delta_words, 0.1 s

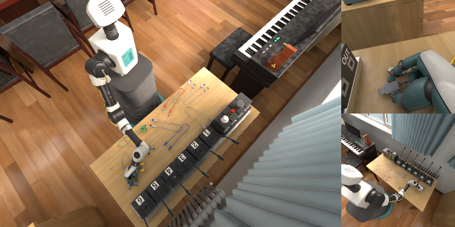R -246 1183 -52, 24 71 -66, -94 0 -34, 0, tips 12 36 123, 29 57 125, 6 43 70, -10 40 62, -21 40 56. Base. Camera 1199, 0 94 35, 100 0 0

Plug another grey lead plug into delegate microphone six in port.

R up 25 ccw 3t504512497i488491497m500500497r500500498l500501498 B500500500
